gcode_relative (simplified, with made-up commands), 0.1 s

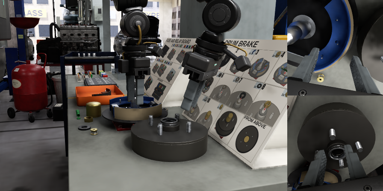R 573 -253 119, -22 22 -95, -72 -70 0, 32. L 485 -72 97, 0 0 -100, 16 -99 0, 54. Camera 290 -846 274, 27 94 -21, 96 -27 0

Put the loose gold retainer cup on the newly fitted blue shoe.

T2 G91 G1 X-10.2 Y0.5 Z1.5 A0.1 B0.4 C6.5 S31.4
